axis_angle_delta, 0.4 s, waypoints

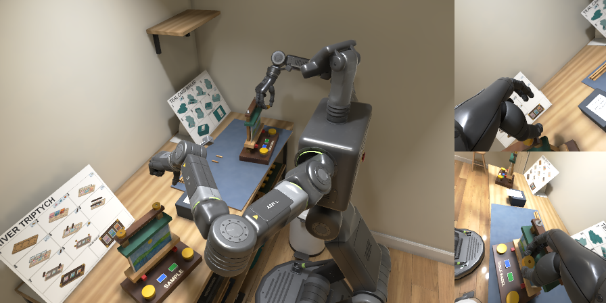R 372 -409 1097, -18 10 -98, 56 83 -2, 20, tips 15 29 124, 24 63 125, 6 66 125, -10 43 56, -22 42 51. L 456 284 1177, 26 -5 -96, -94 20 -26, 55, tips 15 -12 124, 24 -82 125, 7 -82 125, -10 -40 66, -22 -39 60. Base. Camera -129 891 1860, 40 -70 -59, -89 -45 -7

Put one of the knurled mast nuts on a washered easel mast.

right position: 5.0 8.1 6.0; rotation: -0.03 0.15 0.99 21.8; gripper: 0.5; thumb: 0.0 1.0 -0.3; index: 0.0 -0.2 -0.1; middle: 0.0 -0.8 -0.3; ring: 0.0 0.0 0.0; little: 0.0 0.0 0.0
left position: 0.2 0.1 -0.1; rotation: -0.99 0.10 -0.13 0.1; gripper: 5.5; thumb: 0.0 0.0 0.0; index: 0.0 0.0 0.0; middle: 0.0 -0.1 0.0; ring: 0.0 0.0 0.0; little: 0.0 0.0 0.0
base: 0.0 0.0 0.0
